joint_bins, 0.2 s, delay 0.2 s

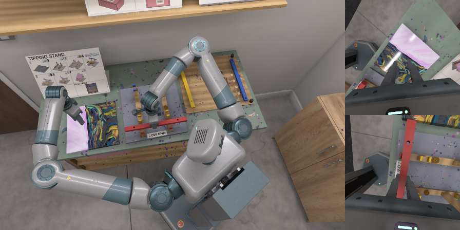R joints 115 13 -99 121 -70 75 42, 413 23 119, -1 -1 -100, 88 -47 0, 23. L joints 114 45 -104 84 106 -95 -32, 659 338 183, 0 0 -100, 94 34 0, 36. Torso joints 606. Base. Camera -43 283 1228, 35 -30 -89, -63 -77 1

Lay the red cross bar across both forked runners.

128 127 128 127 128 128 128 1 128 128 128 128 128 128 128 73 128 128 128 128
